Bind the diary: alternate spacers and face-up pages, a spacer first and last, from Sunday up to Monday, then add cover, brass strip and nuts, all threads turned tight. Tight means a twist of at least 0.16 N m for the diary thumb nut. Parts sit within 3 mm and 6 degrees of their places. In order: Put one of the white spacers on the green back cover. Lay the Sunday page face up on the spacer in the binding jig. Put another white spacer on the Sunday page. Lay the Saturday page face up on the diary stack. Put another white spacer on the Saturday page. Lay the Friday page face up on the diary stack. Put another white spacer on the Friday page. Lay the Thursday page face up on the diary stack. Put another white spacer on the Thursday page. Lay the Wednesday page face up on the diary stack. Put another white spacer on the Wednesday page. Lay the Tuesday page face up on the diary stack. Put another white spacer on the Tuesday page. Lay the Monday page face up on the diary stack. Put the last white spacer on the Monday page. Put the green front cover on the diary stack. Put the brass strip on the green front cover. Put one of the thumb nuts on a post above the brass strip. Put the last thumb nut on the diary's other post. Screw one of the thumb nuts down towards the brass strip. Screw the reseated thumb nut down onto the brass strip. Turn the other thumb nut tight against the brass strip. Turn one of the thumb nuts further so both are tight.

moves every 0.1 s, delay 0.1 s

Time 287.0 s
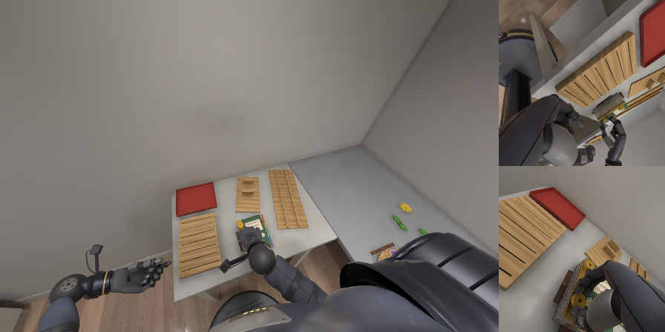C547 R499674304500600500476500597017t514531623i524563624m507565625r490543555l478542551e572630235 L431654285593483531484402494019t515477624i515429625m507457574r490460566l479461559e416625196

R500501500500530499500e482506515
R500501500500529500500e481506515
R500501500500527500500e481505514
R500500500500521500500
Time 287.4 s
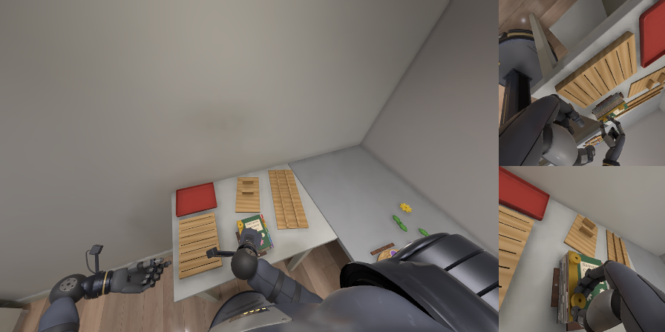C547 R499674304500600500520500598017t514531623i524563624m507565625r490543555l478542551e565633240 L431654285593483531484402494019t515477624i515429625m507457574r490460566l479461559e416625195

R500501500500515500500t502510497i499494498m500494498
R500501500499508500500t501503499i499498499m500498499
Rt500499500i500501500m500501500
Rt500498500i500502500m500502500
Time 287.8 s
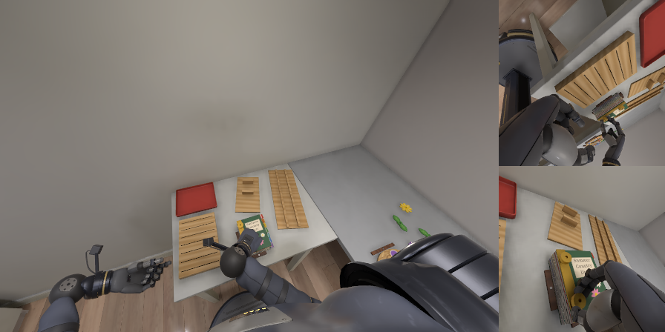C547 R499674304500600500543500590018t514531623i524563624m507565625r490543555l478542551e558633241 L431654285593483531484402494019t515477624i515429625m507457574r490460566l479461559e416625195

Rt500497500i500503500m500503500
Rt500496500i500504500m500504500
Rt500494501i500507501m500505500r500498504l500498504
Rt501494501i500505501l500499503
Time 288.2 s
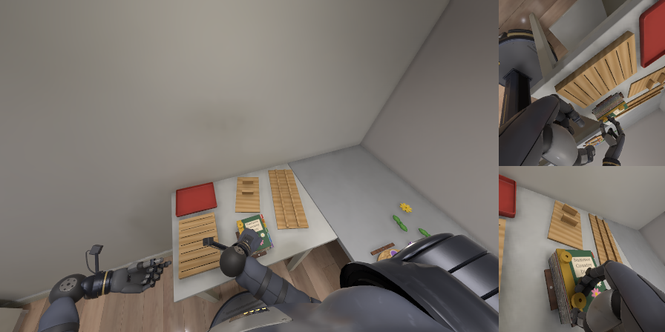C547 R499674304500600500543500590025t514528623i524567624m507569625r490543555l478542551e558633241 L431654285593483531484401494019t515477624i515429625m507457574r490460566l479461559e415625195

Rr500498507l501498505
Rr500499504l500500503
Rt500499500l500500503
Rr500500502l500500502
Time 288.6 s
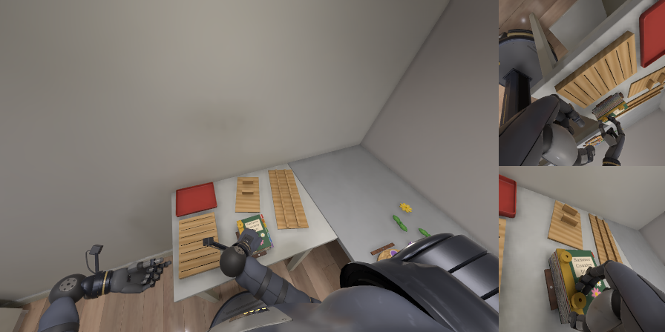C547 R499674304500600500543500590035t515522624i524572625m507573625r490541562l478540556e558633241 L431654285593483531484401494019t515477624i515429625m507457574r490460566l479461559e415625195

hold
Rr500500502l500500501
Rr500500502l500500501
R500499500500499500500
R500496500500492500500e511500506
R500492500500483500500l501499501e522499511
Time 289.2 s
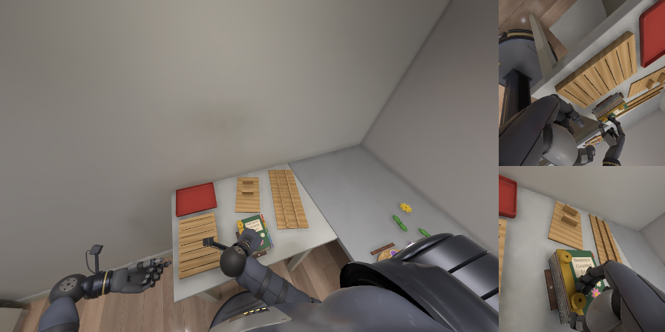C547 R499673304500600500541500591035t515522624i524572625m507573625r490541566l478540559e558633241 L431654285593483531484402494019t515477624i515429625m507457574r490460566l479461559e416625195

R501491500500471500500e536497516
R501492500500460500500e547494523
R501496500500454500500e554489532
R500499501500452500500e554483540
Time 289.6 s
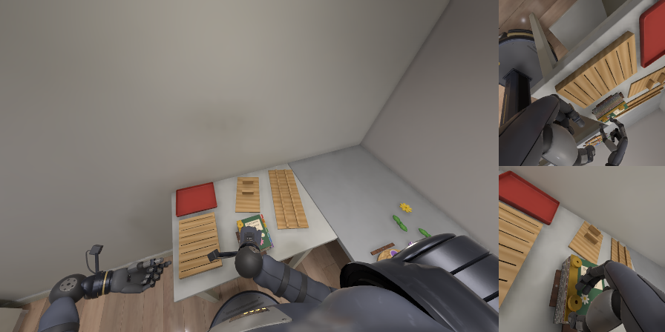C547 R499670304501600500494500600035t515522624i524572625m507573625r490541566l479539560e572632248 L431654285593483531484402494019t515477624i515429625m507457574r490460566l479461559e416625195

R500500501500452501500
R500500500499452501500
R500500500499451500500
R500500500499451500500
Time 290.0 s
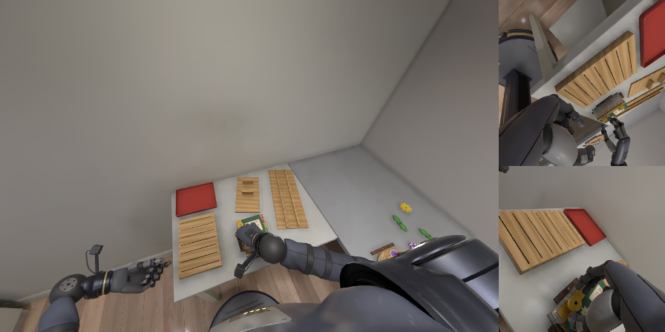C547 R499670304501600500430500572035t515522624i524572625m507573625r490541566l479539560e592624266 L431654285593483531484401494019t515477624i515429625m507457574r490460566l479461559e415625195

R500500501499452501500
R500499501499452501500
R501499502499452501500
R500500502499452500500
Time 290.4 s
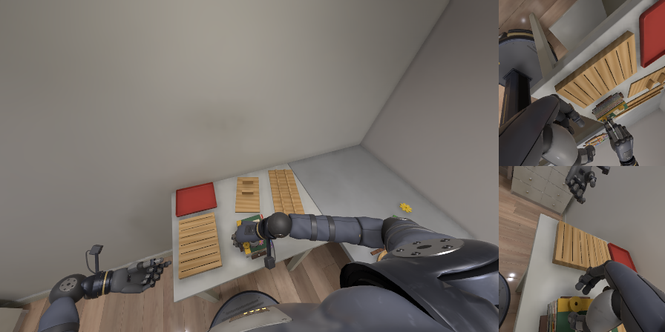C547 R499670304501600501400501508035t515522624i524572625m507573625r490541566l479539560e600609290 L431654285593483531484401494019t515477624i515429625m507457574r490460566l479461559e415625195

R500500502499451500500
R499500501499451500500
R499499501499451500500
R499499500499451500500
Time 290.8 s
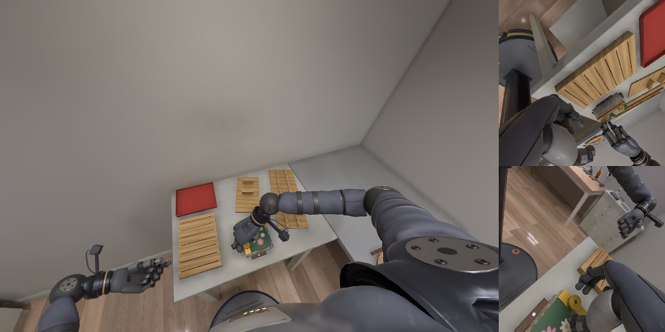C547 R499670305501600501419501441035t515522624i524572625m507573625r490541566l479539560e593599308 L431654285593483531484401494019t515477624i515429625m507457574r490460566l479461559e415625195

R499499500499451500500
R499500500499451500500
R499500500499451499500
R499500501500452499500
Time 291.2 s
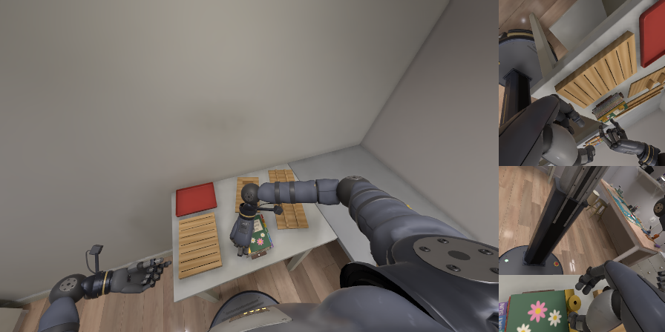C547 R499670305500600500479500402035t515522624i524572625m507573625r490541566l479539560e577599317 L431654285593483531484401494019t515477624i515429625m507457574r490460566l479461559e415625195

R499500500500452499500
R500501500500453499500
R500502500500460499500
R499504500500469500500e474495504
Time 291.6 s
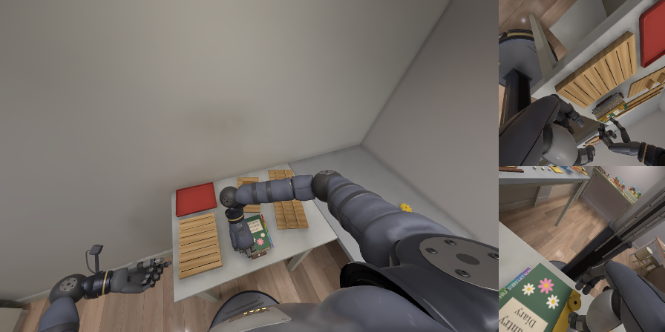C547 R499670305500600500546500411035t515522624i524572625m507573625r490541566l479539560e559598321 L431654285593483531484401494019t515477624i515429625m507457574r490460566l479461559e416625195

R500508500500482500500
R500510501500493500500
R500507500
hold
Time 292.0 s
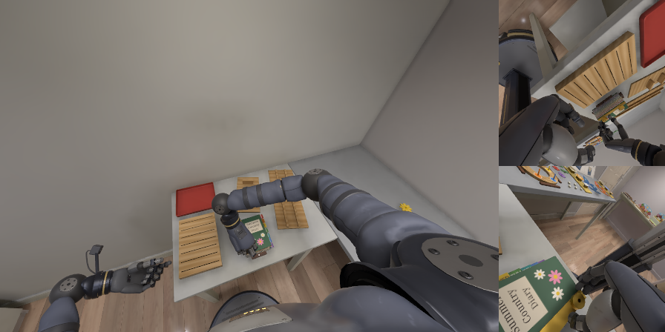C547 R499674305500600500565500424035t515522624i524572625m507573625r490541566l479539560e552597322 L431654285593483531484401494019t515477624i515429625m507457574r490460566l479461559e416625195

hold
Rt500504500i500496500m500495500
Rt500512500i500488500m500488500
Rt500512500i500488500m500488500
Rt500502500i499499500m500498500
